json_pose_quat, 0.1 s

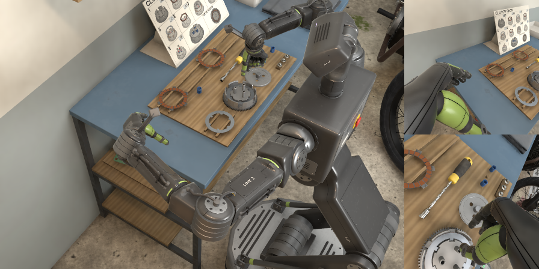R 400 -229 111, 6 30 -95, 6 -95 -30, 18, tips 15 24 124, 15 70 126, 6 43 74, -10 41 65, -21 39 58. L 424 306 282, -21 -61 -77, -94 33 -1, 96, tips 15 12 123, 21 -106 124, 4 -106 125, -13 -107 122, -28 -104 102. Base. Camera -203 1028 1434, 34 -53 -78, -84 -55 1
{"right": {"position": [0.400, -0.229, 0.111], "rotation": [0.153, -0.987, -0.026, -0.036], "gripper": 0.018, "thumb": [0.015, 0.024, 0.124], "index": [0.015, 0.070, 0.126], "middle": [0.006, 0.043, 0.074], "ring": [-0.010, 0.041, 0.065], "little": [-0.021, 0.039, 0.058]}, "left": {"position": [0.424, 0.306, 0.282], "rotation": [0.277, 0.542, -0.768, 0.200], "gripper": 0.096, "thumb": [0.015, 0.012, 0.123], "index": [0.021, -0.106, 0.124], "middle": [0.004, -0.106, 0.125], "ring": [-0.013, -0.107, 0.122], "little": [-0.028, -0.104, 0.102]}, "base": [0.000, 0.000, 0.000]}

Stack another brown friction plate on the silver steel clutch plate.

{"right": {"position": [0.398, -0.225, 0.118], "rotation": [0.129, -0.988, -0.007, -0.079], "gripper": 0.017, "ring": [-0.010, 0.041, 0.066], "little": [-0.021, 0.039, 0.060]}, "left": {"position": [0.424, 0.305, 0.282]}}
